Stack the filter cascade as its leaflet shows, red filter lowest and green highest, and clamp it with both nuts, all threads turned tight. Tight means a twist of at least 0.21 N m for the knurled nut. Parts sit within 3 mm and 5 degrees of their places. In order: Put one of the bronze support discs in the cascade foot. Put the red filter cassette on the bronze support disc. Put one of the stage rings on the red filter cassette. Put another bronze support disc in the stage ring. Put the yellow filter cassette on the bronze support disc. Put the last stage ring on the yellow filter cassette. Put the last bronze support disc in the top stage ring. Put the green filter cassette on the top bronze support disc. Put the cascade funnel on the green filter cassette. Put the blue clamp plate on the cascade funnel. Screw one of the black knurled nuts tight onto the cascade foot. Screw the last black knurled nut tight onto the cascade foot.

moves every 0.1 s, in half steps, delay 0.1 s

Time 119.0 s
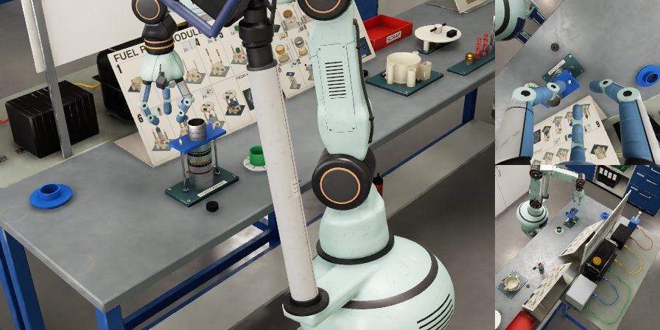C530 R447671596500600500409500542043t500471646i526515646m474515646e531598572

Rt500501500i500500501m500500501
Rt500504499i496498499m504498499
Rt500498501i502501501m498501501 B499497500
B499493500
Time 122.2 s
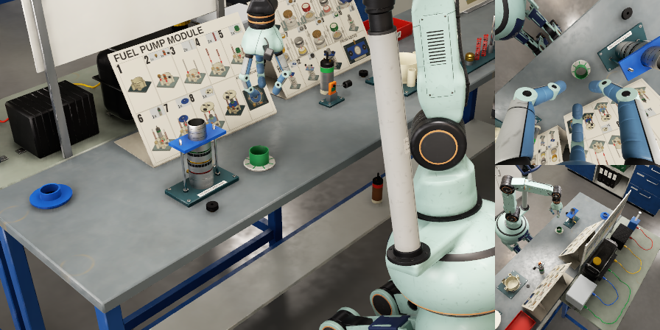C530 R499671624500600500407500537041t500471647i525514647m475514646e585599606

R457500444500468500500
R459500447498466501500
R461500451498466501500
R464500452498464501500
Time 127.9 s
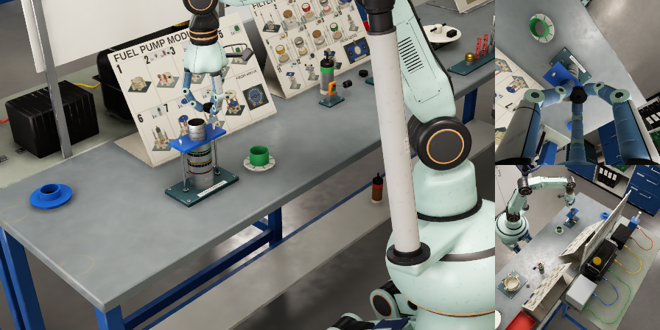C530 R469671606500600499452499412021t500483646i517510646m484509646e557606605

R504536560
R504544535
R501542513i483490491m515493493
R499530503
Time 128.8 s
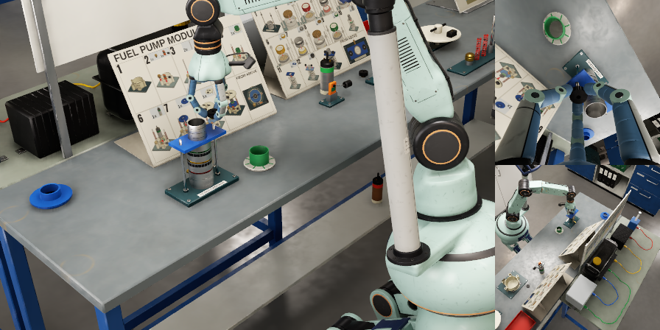C530 R470681617500600500452500412021t500483646i517509646m484509646e557607609

R499520503
R498522501
R500516500
R500514500
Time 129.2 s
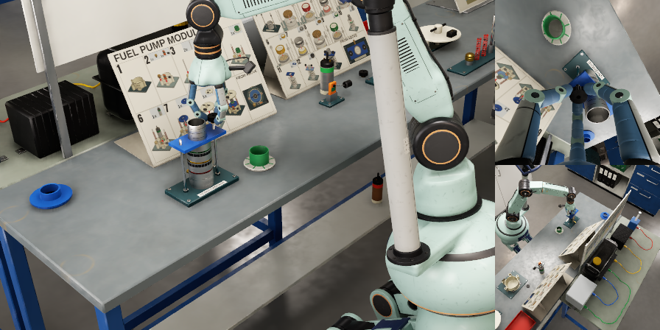C530 R470685618500600500452500412021t500483646i517509646m484509646e556607609

R501514502
R500510500
hold
hold
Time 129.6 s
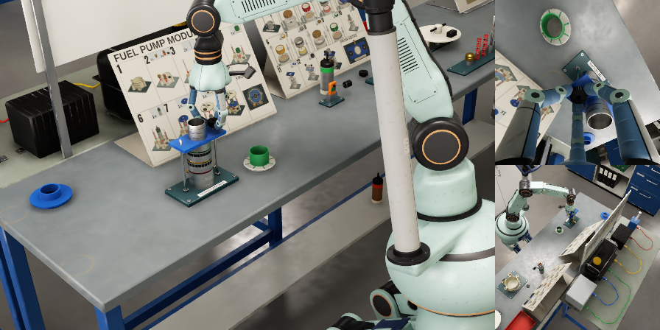C530 R470687618500600500452500412021t500483646i517510646m484509646e556607609

hold
R501500502500522500500
R501500502500546500500
R500500500500558500500
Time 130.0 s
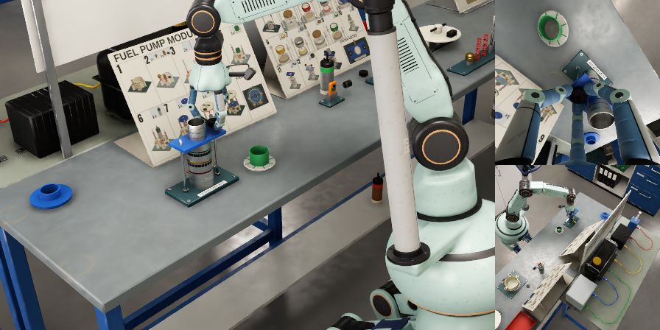C530 R470687618500600500442500418021t500483646i517510646m484510646e556607609

R500500500500560500500t500511496m516492492
R500500500499560498500
R500500500499554498500
R500500500500534500500
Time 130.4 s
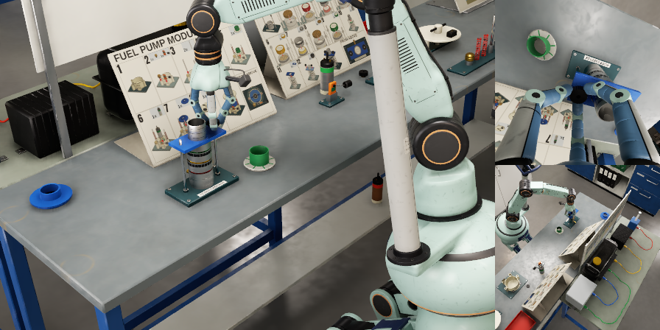C530 R470687618500600500415500447021t500483646i517509646m484509646e556607609

hold
Rt500511494i482492490m514492492
hold
Rt500508496i486494493m511494494
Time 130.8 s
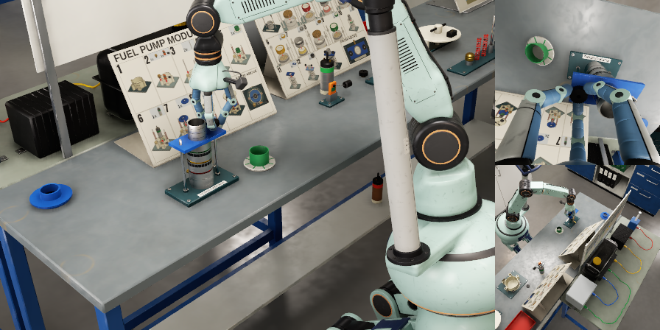C530 R470688618500600500408500461021t500483646i518509646m485510646e556607609

Rt500503499i495498498m504498498
Rt500499500i501500500m499501500
Rt500497500i503501500m498502500
Rt500495500i504502500m496502500
Rt500490500i507505500m492504500
Rt500492500i504503500m494503500
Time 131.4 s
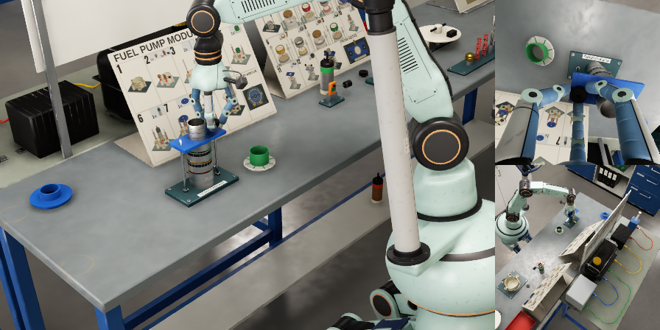C530 R470687618500600500408500460030t500478647i522511647m481512646e556607609

Rt500496500m496501500
R500500500500498500500
R500500500500488500500
R499502498500476500500
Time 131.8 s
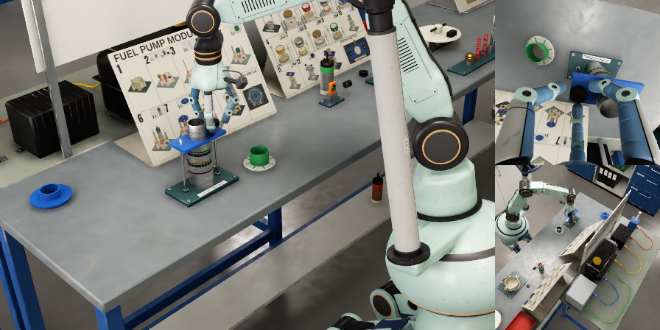C530 R470687618500600500409500459040t500472647i525513647m476514646e556607609

R499502498500470500500
R500502496500470500500
R506502483500470500500
R515500473500472500500
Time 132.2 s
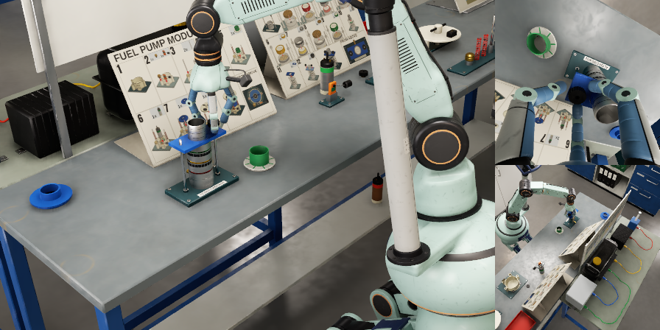C530 R470688617500600500420500440040t500472647i525513647m476514646e555607609

R523500492500482500500
R529500518
R537500530
R538502531m505493499
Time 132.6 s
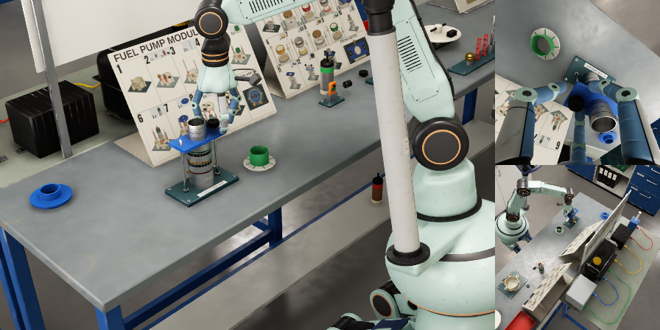C530 R474688616500600500428500431047t500472647i525513647m471524648e560605608

R505502545m511488498
R463500553m514487497
R453500522m505495498
R465502483m500499500
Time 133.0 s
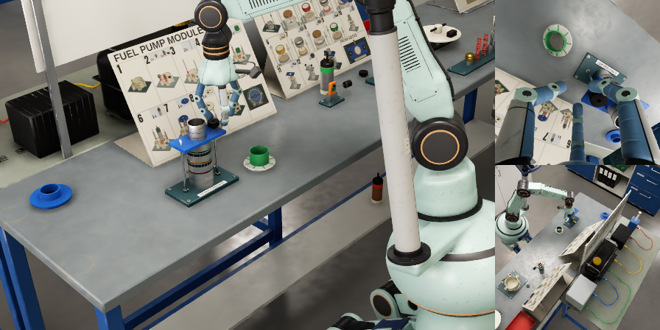C530 R473688626500600499427500431039t500472647i525513647m478512646e559606611

R469498465m498502501
R468500463i496509501m498502501
R494502457i492511500
R530502456i491507499
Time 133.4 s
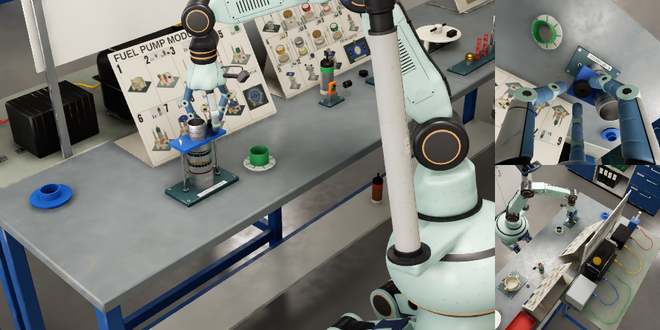C530 R467688620501600500428500431042t500472647i531510647m477513647e553609610

R545498482i497501500
R537498513i500498500
R537502530
R537502532m505492498
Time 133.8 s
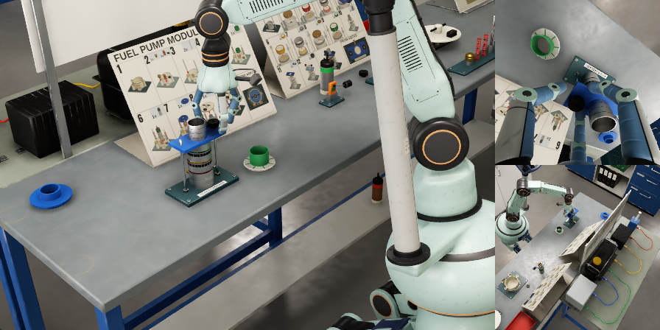C530 R474688616500600500427500431045t500472647i523515647m472522648e560605608

R505500545m510488497
R465500552m513489496
R451502523m505496499
R463502484m499500500
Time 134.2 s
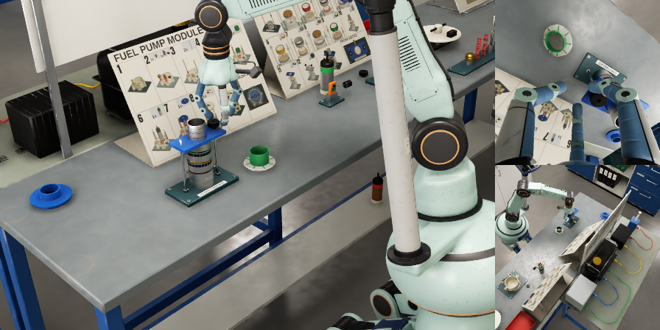C530 R473688626500600499427500431038t500472647i525513647m478512646e559606611

R469498465i498503500m498502501
R468500460i497506501m498502501
R493502456i494509500
R530502456i493506499
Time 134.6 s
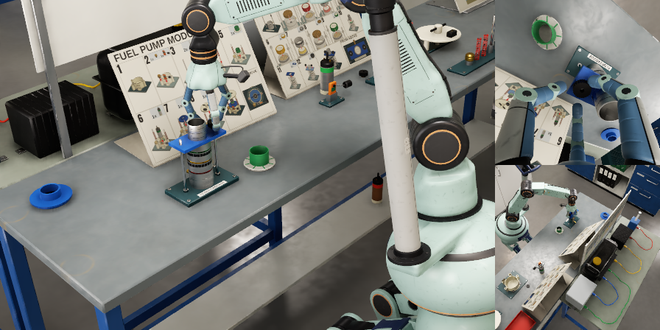C530 R467688619501600500428501431041t500472647i529511647m476514646e553609610

R546498483i496503499
R538498515i499501500
R536502528
R537502532m506492498
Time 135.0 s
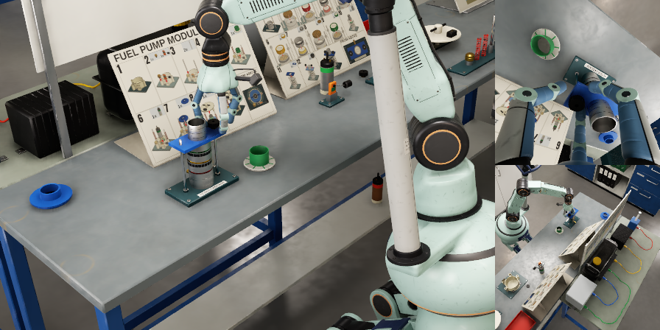C530 R475688617500600500427500431047t500472647i524515646m470525648e560605608

R505500545m511488497
R465500552m513487496
R451502523m504494499
R465502483m499500500
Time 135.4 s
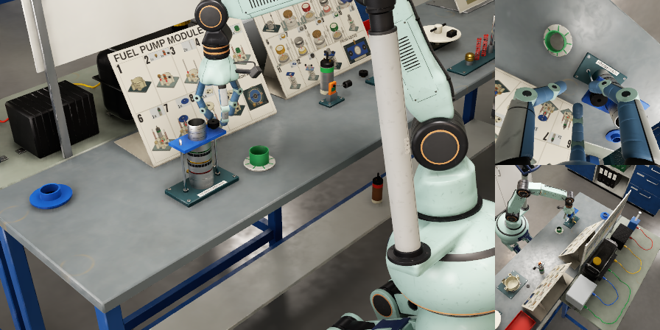C530 R473688626500600499427500431039t500472647i525514647m478512646e559606611

R469498465i498503500
R467500461i497506501m498502501
R493502456i494508500
R530502456i492505499
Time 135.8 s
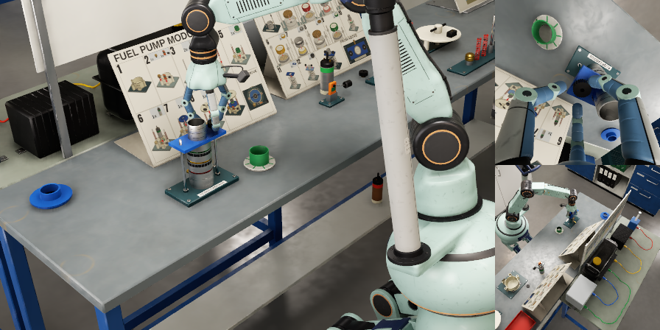C530 R467688619501600500428501431042t500472647i529511647m476513646e553609610

R546498483i496503499
R539498512i499501500
R536502528
R537502534m506492498
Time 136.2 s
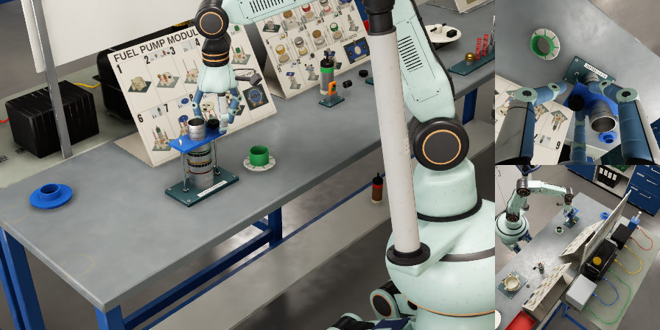C530 R474688616500600500427500431046t500472647i524515646m471523648e560605608

R506502547m511488497
R463502553m513488496
R450502521m505495499
R463500484m499500500
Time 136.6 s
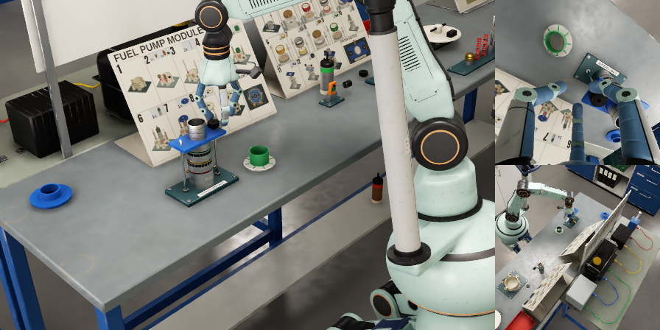C530 R473688626500600499427500431039t500472647i525514647m478512646e559606611

R469498465i498503500m498502501
R468500460i497506501m498502501
R493500456i493508500
R530502456i492505499
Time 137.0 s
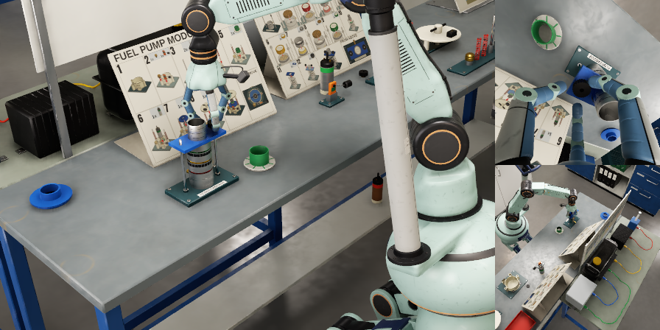C530 R468688620501600500428500431042t500472647i531509647m477513646e553609610

R546498483
R540498514i499501500
R537502530
R541502528m506492498
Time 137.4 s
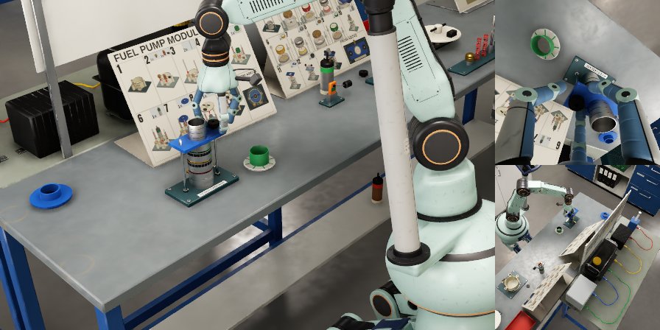C530 R475688617500600500427500431047t500472647i524514646m470525648e560605608

R532502516m510486497
R515502503m514487496
Rm511491496
Rm506496498
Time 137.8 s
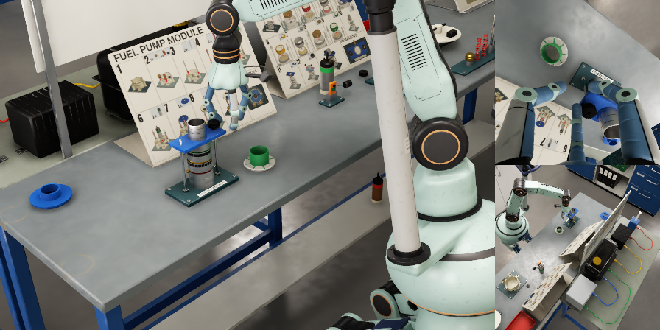C530 R480688619500600500427500431039t500472647i524515647m477511646e564604609

R496500505m499502501
R473498529m496504502
R450500549m496504502
R451502523
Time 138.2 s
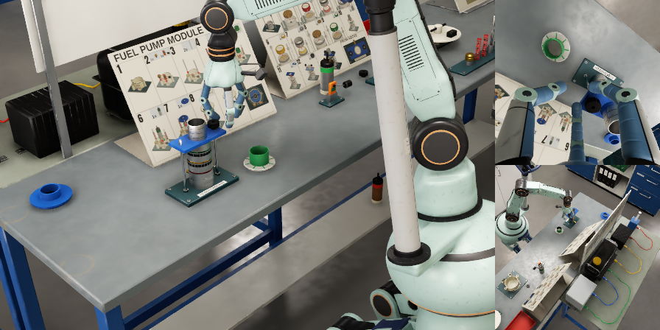C530 R476688624500600500427500431039t500472647i524515647m477512646e562605610

R465500483
R469498465i498503500
R468500460
R494500453i494514501
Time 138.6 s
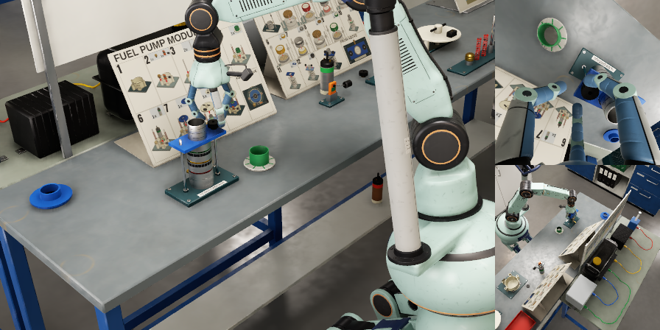C530 R469688621501600500428501431042t500472647i532503646m476513647e554608610

R529502454i491511500
R543498483i497502500
R538498515i500499500
R539502529i501498500
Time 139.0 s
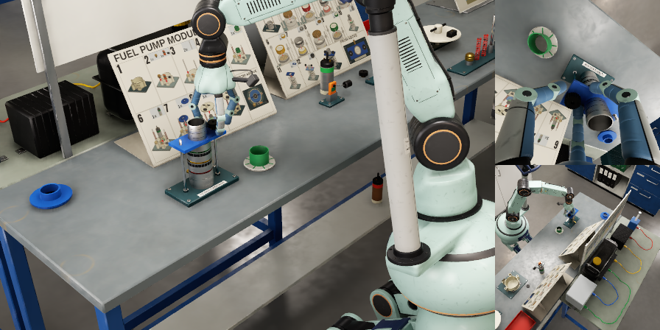C530 R472688614500600500427500431043t500472647i524517647m474517648e558606608

R537502532m506492498
R503502546i500499500m512488497
R463500553m513488496
R453500522m504495499
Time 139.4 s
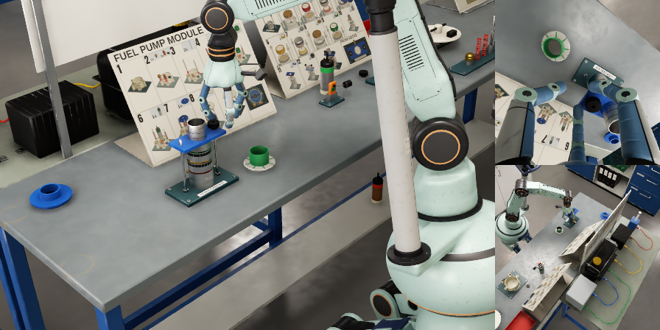C530 R476688624500600500427500431041t500472647i524514647m476515647e562605610

R465502483m499500500
R469500465
R469500462i497506500m498502501
R493500456i494509500
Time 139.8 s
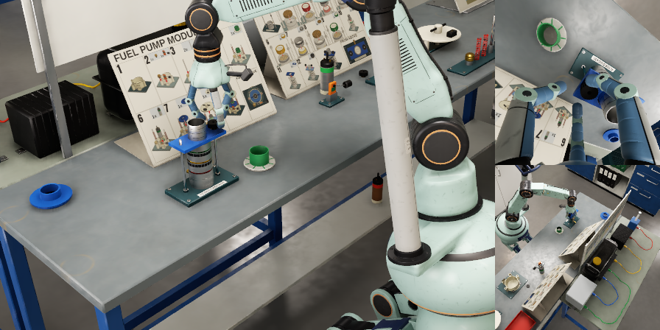C530 R469688621501600500428500431042t500472647i532506647m477513646e554608610

R530502456i492506499
R545498482
R539498512i499501500
R537502530
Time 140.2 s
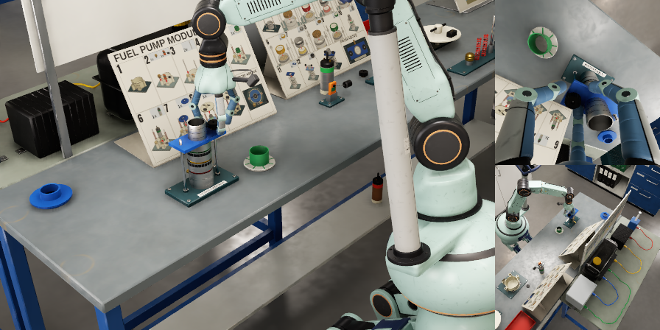C530 R473688615500600500427500431044t500472647i524515646m472520648e558606608

R537502534i500499500m506492498
R503500546m510485497
R463500553m513487496
R451502523m505495498
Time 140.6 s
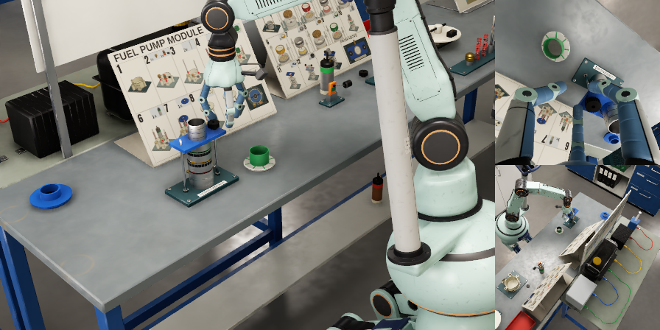C530 R476687624500600500427500431040t500472647i524514647m475514647e562605610

R464502481m500501500
R470498464i499503500m498503501
R468500460i498507501
R493500456i495510501
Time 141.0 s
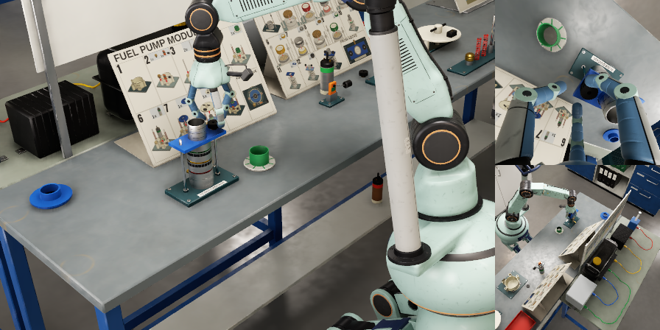C530 R469688621501600500428500431042t500472647i532505646m477513646e554608610

R530502456i493507500
R545498482i496503499
R538498515i498500499
R537502530
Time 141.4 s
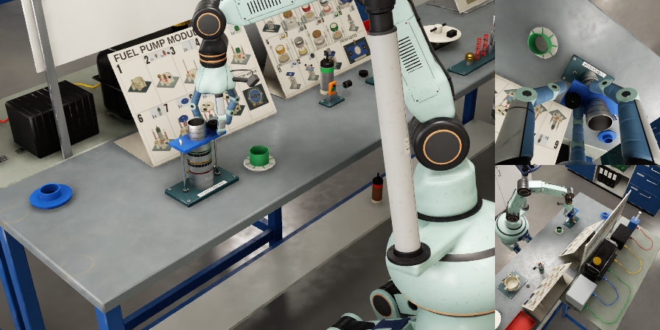C530 R473688615500600500427500431045t500472647i524515647m472520648e558606608

R537502532m506492498
R504500544m512488497
R463500553m513488496
R451502523m505495499
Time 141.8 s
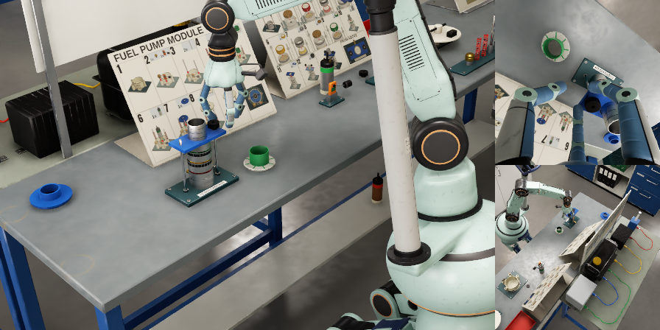C530 R476688624500600500427500431040t500472647i524514646m476515646e562605610

R465502483m499500500
R469498465i499503501m498503501
R467500461i498506501m498502501
R493500456i494510501
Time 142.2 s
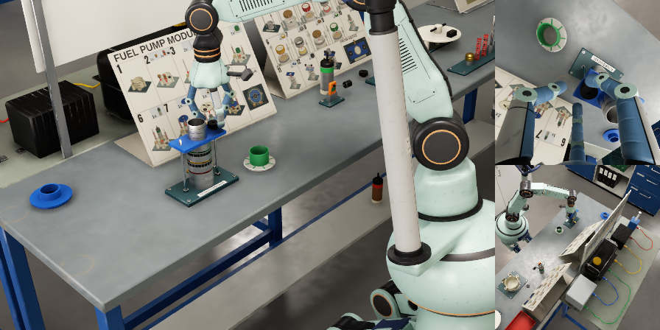C530 R470688622501600500428501431041t500472647i530504646m477513646e554608610

R530502456i492507500
R546498483
R538498515
R536502528i500499500
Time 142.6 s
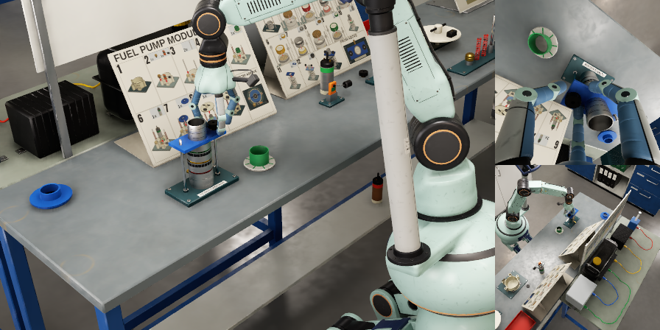C530 R473688615500600500427500431044t500472647i524515647m472520648e558606608

R537502532m506492498
R505502545m511488497
R465500552m513488496
R451502523m504495499
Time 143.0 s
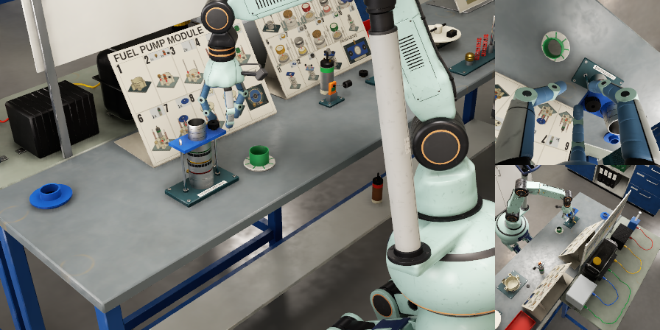C530 R476688624500600500427500431041t500472647i524514647m476515647e562605610

R465502483m499500500
R469498465m498502501
R469500462i498506500m498502501
R493502456i495510500
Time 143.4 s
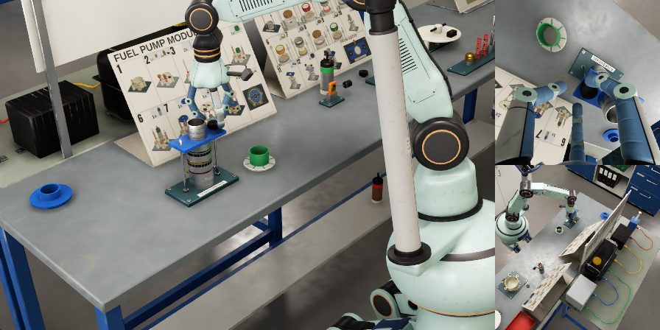C530 R470688622501600500428501431041t500472647i530504647m477513646e554608610

R527502455i492509499
R543498483i496504500
R538498515i499501500
R539502529
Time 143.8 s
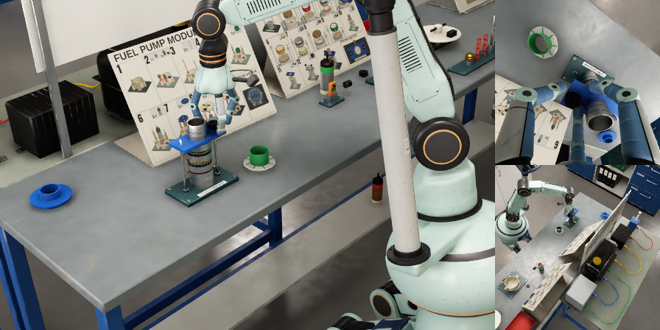C530 R473688615500600500427500431044t500472647i524515647m473520648e558606608

R541502528i500499500m505492498
R533502518m508484498
R519502510m514476496
Rm519472495
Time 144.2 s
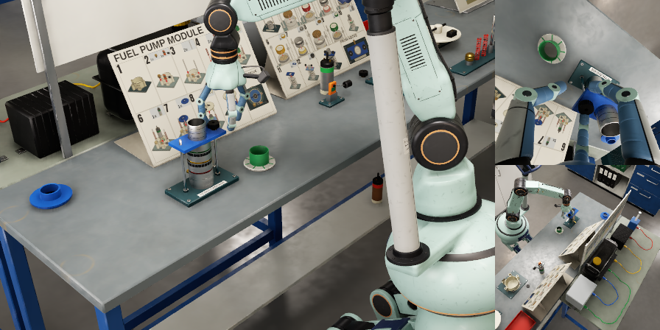C530 R478688619499600500428499431056t500472647i524514647m464536649e564604609

Rm522468493
Rm524466491
R490502524m527466489
R464500550m529467487
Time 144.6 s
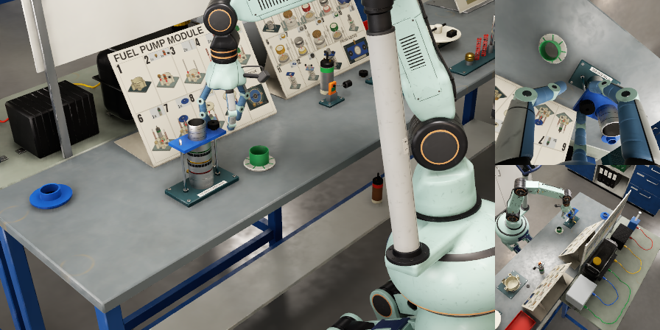C530 R478688620500600500428500431044t500472647i524514647m471516647e564604609

R451500532m505496498
R461502492m491510506
R472500467m488514508
R475500464501500502500i500506501m491510505
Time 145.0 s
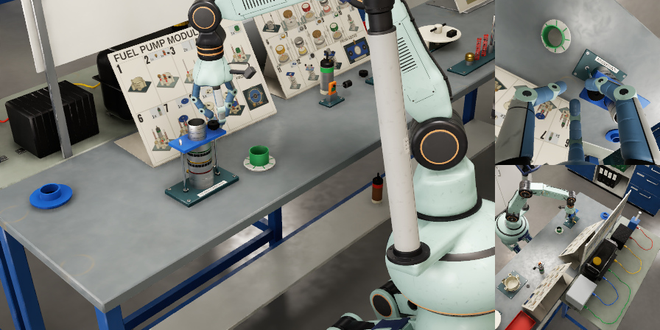C530 R471688624501600500427500431032t500472647i525503645m483506643e556608611

R482502469501492502500i502513503
R493504476501478502500i504521506
R502508483500472500500i505525507m499501500
R506510485500470500500i507528508
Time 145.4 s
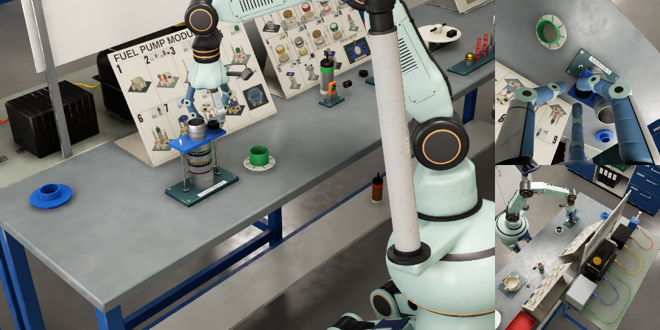C530 R469687620501600501436501423035t500472647i521495641m476513647e554608609

R504510486498468501500i510530508
R501508493500470500500i506521503
R502500499501480502500i499499499
Ri496491498
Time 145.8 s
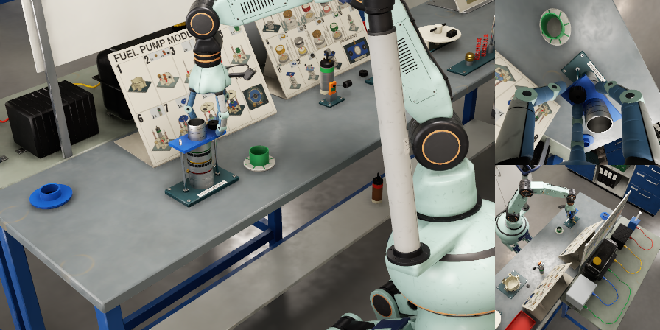C530 R470688618501600500455501411047t500472647i528525648m476514646e555608609

R500498500500498500500i496490499
hold
Rt500502500i498497500m502499500
Rt500512500i489493500m510494500
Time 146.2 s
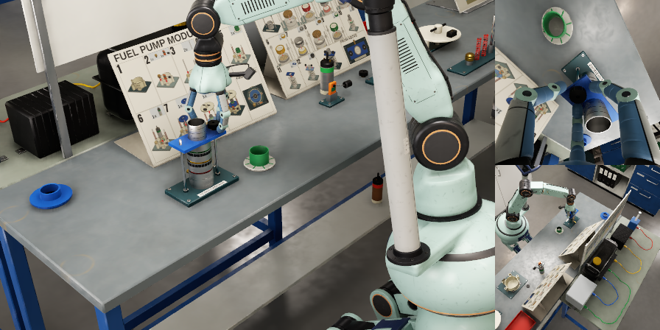C530 R470688618500600500457500410040t500472647i524515647m476514646e556607609

Rt500512500i489493500
Rt500504500i497497499m503498500
Rt500506496i490494494m511494494
Rt500515491i479488486m521488486
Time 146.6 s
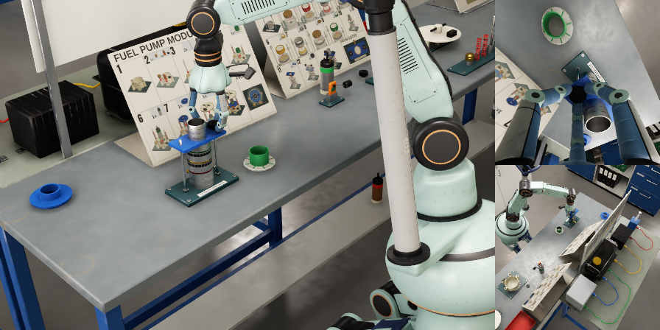C530 R470688618500600500456500410025t500481647i518510647m482510647e556607609

Rt500522487i471484479m529484479
R501498502500518500500t500523486i469482477m530482477
R501498502500546500500m530482478
R500498500500560500500
